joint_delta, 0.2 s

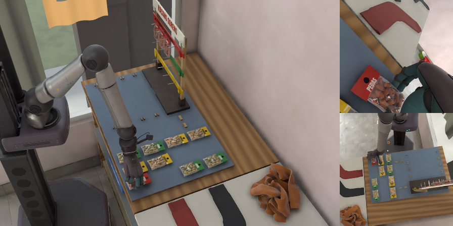R joints 14 48 -10 114 95 -28 -49, 406 -259 43, -20 -6 -98, 28 -96 0, 44, tips 15 16 124, 23 75 125, 6 74 125, -10 40 60, -21 39 54. Torso joints 733. Base. Camera 360 -1272 1501, 14 69 -72, 98 -18 1

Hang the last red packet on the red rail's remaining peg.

R474434519534531475503485t500508499i500496500m500497499r500501498l500501499 B500500500
